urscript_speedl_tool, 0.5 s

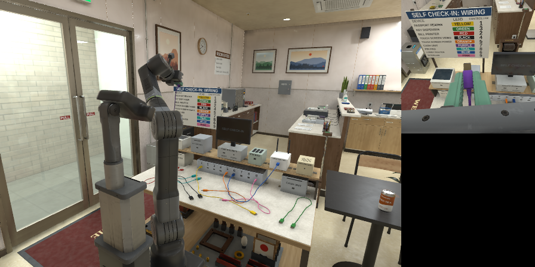R -117 29 1242, 34 40 85, 93 0 -37, 14. Base. Camera 656, 0 24 97, 100 -2 0

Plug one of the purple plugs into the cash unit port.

speedl(in_tool([0.155, 0.091, -0.109, -0.24, 0.15, 0.09]), a=5)
rq_move(255)
set_base([0.000, 0.000, 0.000])
